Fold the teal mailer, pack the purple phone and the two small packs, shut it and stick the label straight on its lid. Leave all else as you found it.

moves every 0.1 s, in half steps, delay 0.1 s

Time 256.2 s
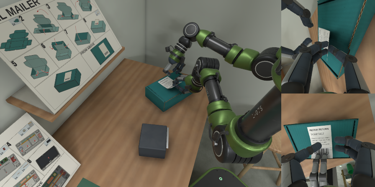C544 R539657445493600505578502563029t500476630i512523631m488522631e621604395 L545661429451563561539578451000t500507645i512493646m488494647e565614317

R493550475
R504544486
R505536495500500500500
R502526498
R500518500
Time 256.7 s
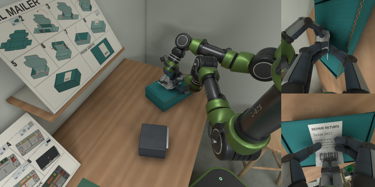C544 R537666440501600507578495562029t500476630i512523631m488522631e619603394 L546661428453565560540576449000t500507645i512493646m488494647e565613318

hold
L500498498
R504510501t500497503
hold
Rt500496503
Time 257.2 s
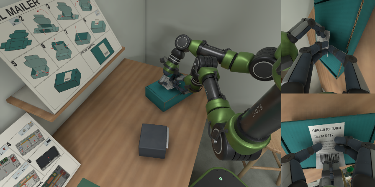C544 R536668440500600507578496562027t500478627i512523631m488522631e618603394 L546661428453565560540576449000t500507645i512494646m488494647e565613318

Rt500496504
hold
Rt500495504
Rt500495504 Lt500496498i500503499m500504498
Rt500494505 Lt500499500i500501500m500501500
Lt500502500i500498500m500498500
Lt500503500i500497500m500497500
Rt500494505 Lt500504500i500496500m500496500
Rt500493504 Lt500507500i500493500m500492500
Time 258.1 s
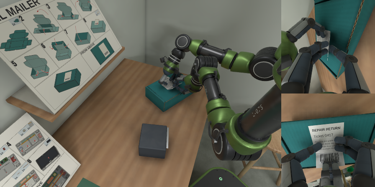C544 R537667440500600507578496562028t500477629i512523631m488522631e618603394 L546661428453565560540576449000t500509646i512492646m488493647e565613318

Lt500507500
Rt500493504 Lt500507499
Rt500493504
Rt500492505
hold
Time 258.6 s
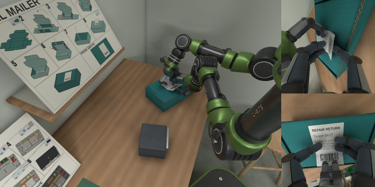C544 R537667440500600507578496562028t500477629i512523631m488522631e618603394 L545661429453565560540576449016t500519646i512486646m488485647e565613318

Lt500499499
L502498496t500498500
L503498494
Rt500491504 L505496493t500498500
L507494491t500498500
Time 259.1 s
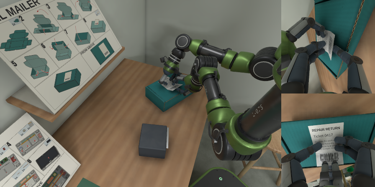C544 R537667440500600507578496562028t500477629i512523631m488522631e618603394 L546661428453565560540576449016t500518645i512485646m488485647e565613318

L510492487
Rt500491505 L512490485t500497499
L514490482
Rt500491505 L515488480
L526484467502500502500t500496498
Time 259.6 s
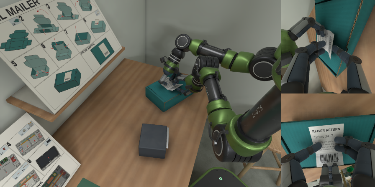C544 R536667440500600506578496562029t500476629i512523631m488522631e618603394 L546660427452565560540576449016t500518646i512485646m488485647e565614316

L543478447505500505500
L538468426511500509500
L509454410517500512500
R504508499 L476444402520500515500
R504494499 L450446403522500515500t500501500
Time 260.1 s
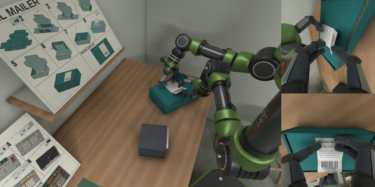C544 R536667440499600506578497562030t500475630i512523631m488522631e618603394 L551655417450559563537581453013t500515645i512485646m488485647e566615304

R517486480 L452456421518500514500
R541484447t500494503 L468470450t500502501
R553490432t500498501
R548502442t500504498
R528514469t500507496
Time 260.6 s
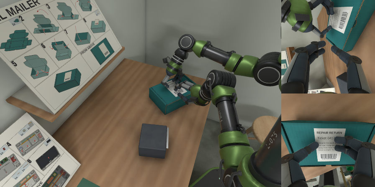C544 R541665434501600507578495562037t500468634i512523631m488522631e624607389 L543647403445548569530588463014t500516645i512485646m488485647e564614285

R512524487t500507496
R502522496
R500516498
R502504500
R504488501
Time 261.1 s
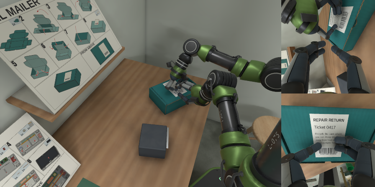C544 R544668430500600507578495562029t500476628i512523631m488522631e628609386 L544647402445547569529588463014t500517645i512485646m488485647e564614285

R492480515t500499502 L502500500
R471476541
R449480566
R440488579
R445500572
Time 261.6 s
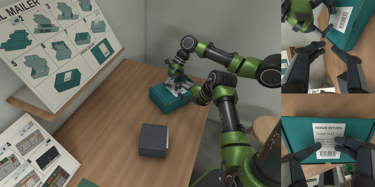C544 R541665435501600507578495562030t500476630i512523631m488522631e623606390 L544647403445547569529588463014t500517645i512485646m488485647e564614285

R462510548
R481518524
R495522507
R500520502
hold
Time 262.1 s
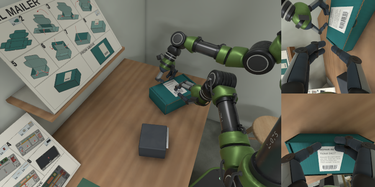C544 R533667445501600507578495562029t500476629i512523631m488522631e613599398 L544647403445548569529588463014t500517645i512485646m488485647e564614285

R504506501t500499501
R504490502
R506466501t500498502
R506434497
R507426493
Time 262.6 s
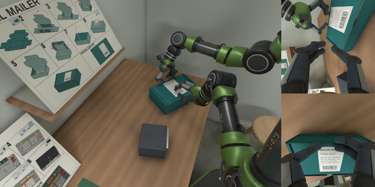C544 R532666445501600507578495562029t500476629i512523631m488522631e613599399 L543647403445548569530588463014t500517645i512485646m488485647e564614285

R505444493
hold
Rt500501499
hold
hold
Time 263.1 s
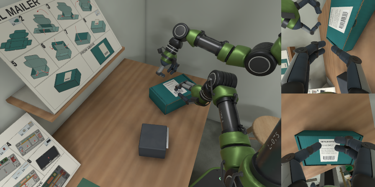C544 R533656444501600507578495562030t500475630i512523631m488522631e614600398 L544647402445547569529588463014t500517645i512485646m488485647e564614285

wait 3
L502500498
hold
hold
R529510463500506500500
R555522428500514500500 L502498498
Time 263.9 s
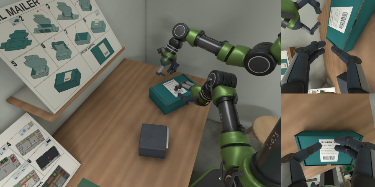C544 R533656445501600507578495562029t500476629i512523631m488522631e614600398 L544647402445548569529588463014t500517645i512485646m488485647e564614285

R580532397500518500500
R582530395500520500500
R565530416500514500500
R541528445
R522528469
